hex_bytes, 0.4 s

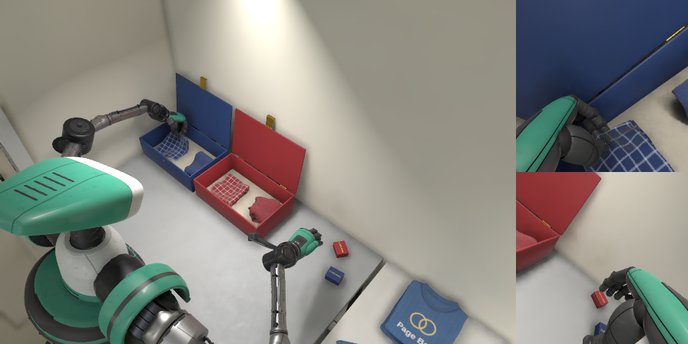R 124 1063 677, 17 96 22, 59 -27 76, 70, tips 15 4 124, 21 89 126, 4 89 125, -12 90 121, -27 92 108. L -347 1139 1299, -3 100 -3, -69 -4 -72, 0, tips 16 -44 121, 21 -57 125, 4 -56 125, -13 -52 122, -27 -54 109. Base. Camera 1205, -1 73 69, 100 1 0

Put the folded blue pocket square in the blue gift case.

8008008008008008004658008008008008008008008008008008008008008008008037E388283D804802FFF800800800800800800800800800800800800800800800800800800
